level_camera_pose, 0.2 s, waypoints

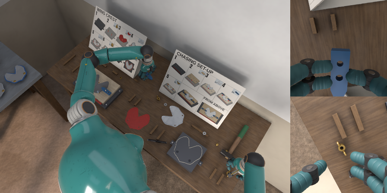R 412 1157 194, 0 100 0, -51 0 86, 34, tips 0 -26 145, 12 25 146, -12 25 146. L -7 1190 773, 1 100 0, 77 -1 64, 16, tips 0 18 128, 12 -15 130, -12 -15 130. Base. Camera 1266, -2 88 47, 100 2 0
R603789298500600500449500586034t500500500i500500500m500500500 L498797443501600500577499564016t500500500i500500500m500500500 B500500500

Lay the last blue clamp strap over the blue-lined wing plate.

R603789299501600500449500586033 L491794444501600500577499564001t500485491i500514493m500514493 B501500500
